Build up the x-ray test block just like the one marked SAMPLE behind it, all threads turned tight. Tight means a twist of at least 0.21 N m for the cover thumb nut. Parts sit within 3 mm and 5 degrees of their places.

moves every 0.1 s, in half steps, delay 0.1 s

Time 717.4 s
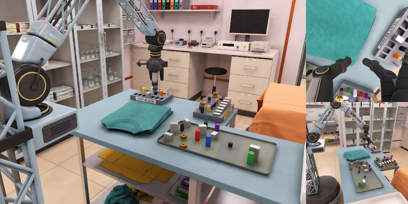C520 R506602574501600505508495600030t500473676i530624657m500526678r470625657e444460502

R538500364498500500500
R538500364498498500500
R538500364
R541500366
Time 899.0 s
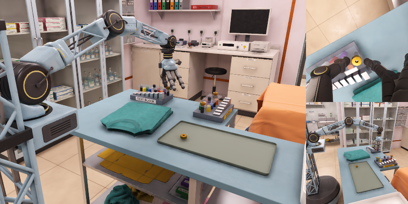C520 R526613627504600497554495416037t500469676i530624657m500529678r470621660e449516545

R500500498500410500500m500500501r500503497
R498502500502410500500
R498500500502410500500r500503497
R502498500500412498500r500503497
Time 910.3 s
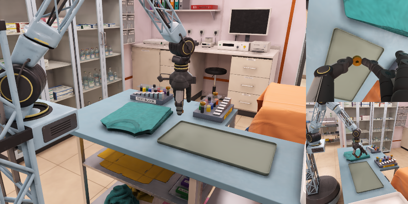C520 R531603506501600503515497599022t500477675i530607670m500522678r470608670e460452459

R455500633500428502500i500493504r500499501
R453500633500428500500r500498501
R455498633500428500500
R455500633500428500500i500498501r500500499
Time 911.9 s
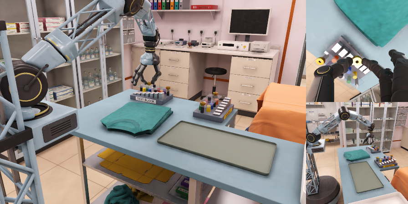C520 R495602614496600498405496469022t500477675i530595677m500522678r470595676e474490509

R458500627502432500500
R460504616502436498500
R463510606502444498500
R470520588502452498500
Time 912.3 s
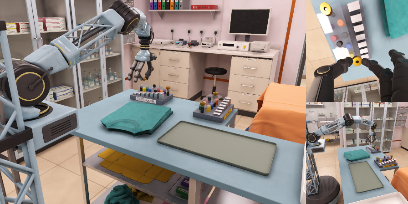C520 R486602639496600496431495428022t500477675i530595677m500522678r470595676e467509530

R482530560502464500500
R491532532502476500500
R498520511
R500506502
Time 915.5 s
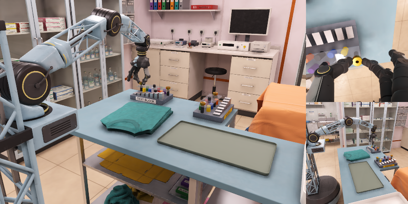C520 R482613652497600504432495573022t500477675i530595677m500522678r470595676e446512545

R500504502500592500500
R500504502500592500500
R500504502500592502500
R500504502500592502500
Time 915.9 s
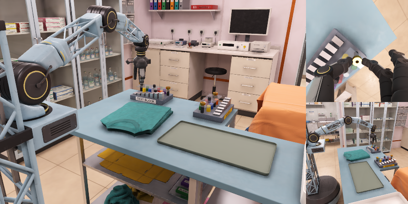C520 R482613652500600505489495599022t500477675i530595677m500522678r470595676e441509546

R502504502500592500500
R502504502498590500500
R502504500498590500500
R502504500500592502500
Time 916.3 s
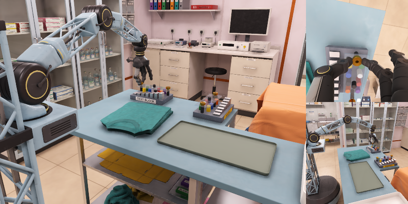C520 R481613653503600504551495586022t500477675i530595677m500522678r470595676e435509548

R502504500500592500500
R502504500500590500500
R502504500498580500500
R504504499498564500500t500511497m500481493r500499500
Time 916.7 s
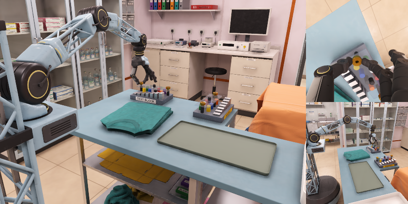C520 R481613653505600502592495538022t500476675i530595677m500522678r470595676e430510551

R504506499498540500500t500505499m500492498
R502504498500516500500t500500499m500501500r500501500
Rt500500499r500501500
Rt500500499m500501500
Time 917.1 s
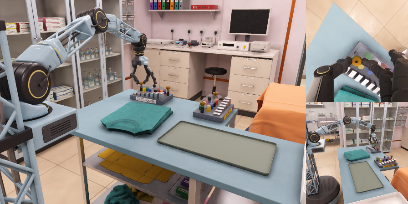C520 R482613653505600500600495507024t500475676i530595677m500522678r470595676e429513552

R502504500m500501500
Rt500499500m500503500
Rt500495500i500507497m500506500r500507497
Rt500494500i500517491r500516491
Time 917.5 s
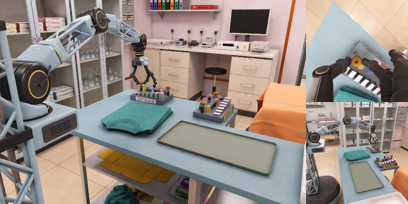C520 R482614653505600500600495508027t500473675i530595677m500524678r470596676e429513552

Rt500494500i500521487r500519489
Rt500498500i500518487r500516489
Rr500514490
Rt500501500i500509493r500510492
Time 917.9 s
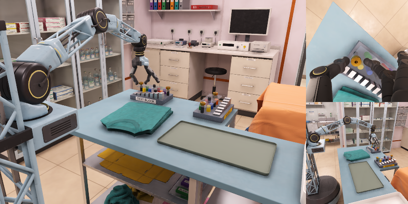C520 R482614653505600500600495508038t500467675i530615665m500529678r470614665e429513552

Ri500506495
Ri500504497
hold
R500500500500492500500i500503497r500501499
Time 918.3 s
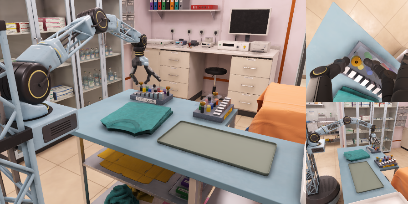C520 R482614653505600500600495508037t500468675i530623659m500529678r470624658e429513552

R500498500500474500500i500502498
R500496498500450500500
R500496498500428498500i500502498
R500498498502414498500
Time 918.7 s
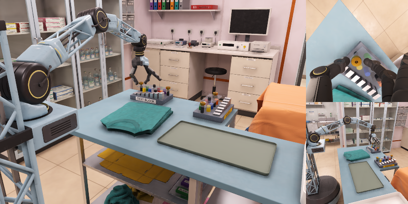C520 R482613653505600501597495525037t500468675i530623659m500529678r470624657e430512551

R500500500500410500500
R502498500500408500500
R502498500500408500500
R500498498500408500500
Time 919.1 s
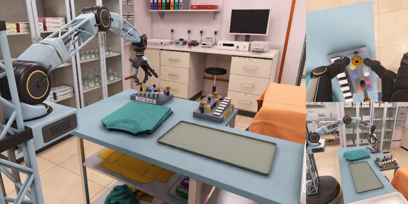C520 R482613653503600504564495577037t500468675i530623659m500529678r470625657e434509549

R502498498500410500500
R502500500502410500500
R502500500502410500500
R500498500500408498500
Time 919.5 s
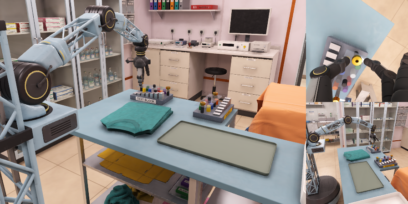C520 R482613653500600505505495600037t500468675i530623659m500529678r470625657e440509546

R500498500500408498500
R500500500500410500500
R502500500500410500500
R502500502500410500500
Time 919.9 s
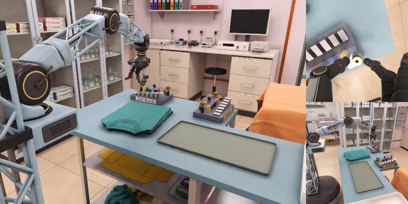C520 R482613653497600504444495583037t500468675i530623659m500529678r470625657e445511545

R500500502500408500500
R500498500500408498500
R498500500500410498500
R498500500500410500500
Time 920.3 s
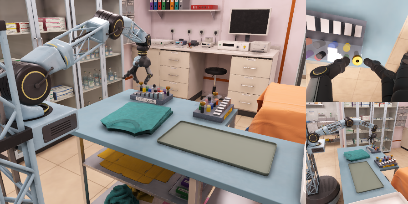C520 R482613653495600501405495532037t500468675i530623659m500529678r470625657e449515545

R502502500500410500500
R502502500500408500500
R498502500500406498500e520528499
R498500502500404498500e531536493
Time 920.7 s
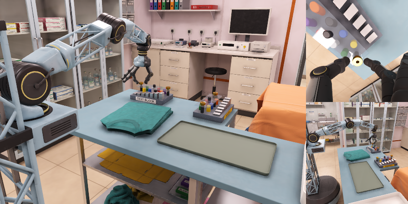C520 R482613652495600498405495469037t500468675i530623659m500529678r470625657e451520545

R502500502502408500500t500501500i500502498m500498500e537536490
R500498502502422500500t500504500m500495500
R498498500500442500500
R498498500500468498500t500504500m500495500
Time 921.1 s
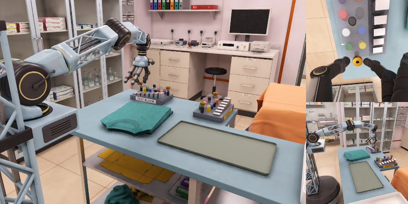C520 R482613653497600496442495419035t500469675i530622659m500527678r470625657e457526544

Rt500504500m500495500
R500500498500500500500t500504501m500499500
Rt500504501m500501500
Rt500504500
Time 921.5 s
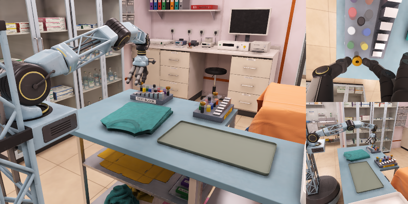C520 R482613653498600496454495411026t500474676i530622660m500524678r470625657e456526544

Rt500503499m500493498r500499501
R500500500500504500500t500507497i500499500m500484495r500494505
R500500500500522500500t500512495i500495504m500478492r500493506
R500500500500546500500t500513495i500493506m500478492r500492506
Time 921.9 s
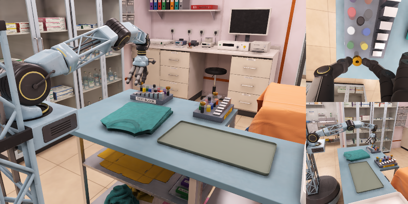C520 R482613653498600496452495413023t500476676i530619662m500523678r470621660e456526544

R500500500500572500500t500513495i500494504m500477491r500492506e488484502
R500500500500590502500i500495503r500492506e473470507
R500500500500596502500i500496503r500492505e463464510
R500500500500594502500i500492505r500492505
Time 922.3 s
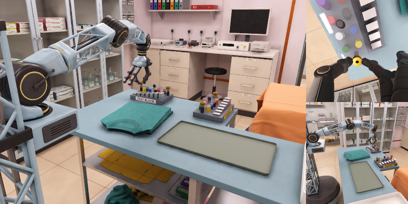C520 R482613653495600497414495449022t500477675i530610668m500522678r470612667e454523545

R502500500500592500500i500493504r500492505
R500500500500592500500i500497502r500492505
R500500500500592500500i500497501r500492505
R502500500500592502500
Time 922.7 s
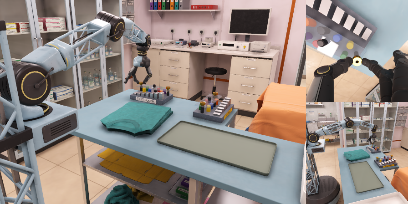C520 R482613652495600501401495511022t500477675i530605672m500522678r470602673e450517545

R502500500500590502500
R500500500500590502500i500496502r500499500
R500500500500592500500i500495503
R500500500500592500500
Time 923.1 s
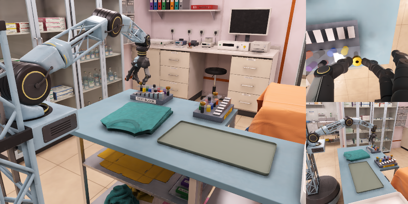C520 R482613652496600504427495568022t500477675i530600674m500522678r470598675e447513544

R502500500500590500500i500497501r500498501
R502500500500590502500
R502500500500592502500
R502500500500592500500i500499500r500498500
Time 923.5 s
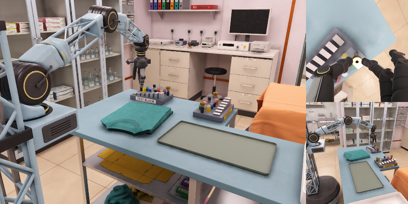C520 R481613652499600505483495598022t500476675i530596676m500522678r470596676e443509545

R502500500498592500500
R502500500498590500500
R502500500500590500500
R502500500500592500500
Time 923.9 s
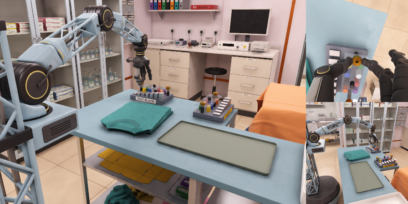C520 R481613653502600504546495589022t500476675i530595676m500522678r470594676e437509547

R502500500500592500500
R502500500500592500500
R502500498500590500500
R502500498500578502500
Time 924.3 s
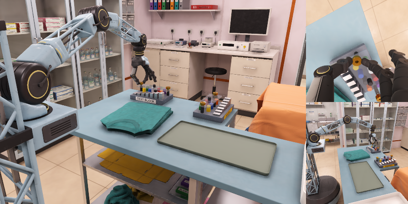C520 R481613653505600502590495543022t500476675i530595676m500521678r470594676e432510550

R504500497498560502500t500511497m500483494
R504500497498536500500t500504499m500493498
Rt500500499m500501500
Rt500500499
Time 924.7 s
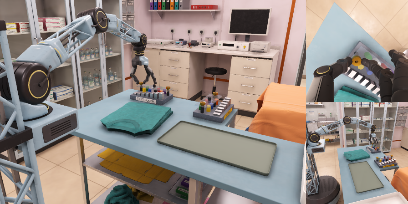C520 R482613653505600500600495507023t500475676i530595676m500521678r470594676e429512552

Rt500500499m500501500
Rm500501500
Rt500499500i500502499m500503500r500502499
Rt500496500i500510495m500506500r500510495
Rt500494500i500519489r500519489
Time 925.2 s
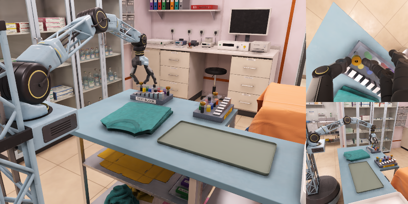C520 R482613653505600500600495508028t500472675i530596676m500524678r470595675e429512552

Rt500494500i500520488r500518490
R498500500500498500500t500498500i500518488r500514491
R498498500500482500500t500501500i500511492r500510493
R498498500500460500500i500507494r500509493
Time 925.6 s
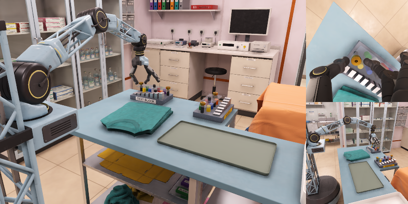C520 R482613653505600500599495509038t500467675i530619662m500529678r470616664e429512552

R500498498500436500500i500504496r500507494
R502498498502418500500
R502498500502410500500r500502498
R500498500500408498500i500501499
